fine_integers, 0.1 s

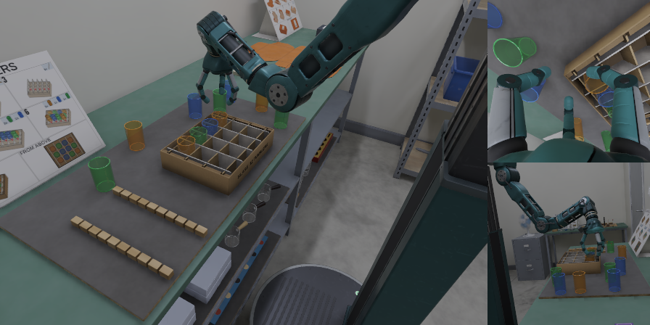R 539 -172 123, 0 -4 -100, -35 94 -4, 65, tips 0 -41 153, 35 20 152, -35 20 152. Base. Camera 57 622 569, 34 -72 -61, -88 -47 5
53858,-17191,12316,5602,-30862,673,6515,0,-4111,15257,3548,2048,15234,-3511,2027,15230,0,0,0

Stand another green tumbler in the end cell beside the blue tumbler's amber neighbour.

56805,-22125,12405,7342,-30485,292,6763,0,-4141,15252,3609,2079,15225,-3602,2060,15221,2,0,-3
